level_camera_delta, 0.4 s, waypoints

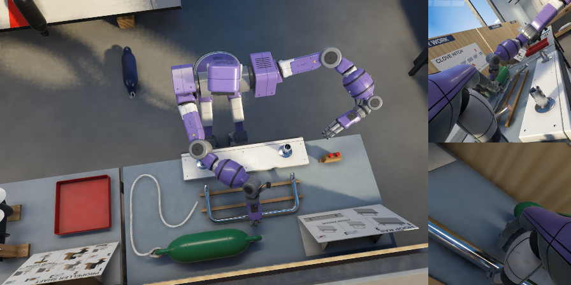R 151 1647 268, 0 100 2, 14 2 -99, 33, tips 16 25 124, 21 72 125, 4 75 125, -12 77 122. L 528 1506 652, -42 87 -27, 73 50 47, 96, tips 15 12 123, 21 -106 124, 4 -106 125, -13 -107 122. Base. Camera 1689, -3 93 37, 100 3 0

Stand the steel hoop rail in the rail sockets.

R500531498501500500511t499492501i500504500m500502500r500500500 L500500500t500500500i500500500m500500500 B500500500
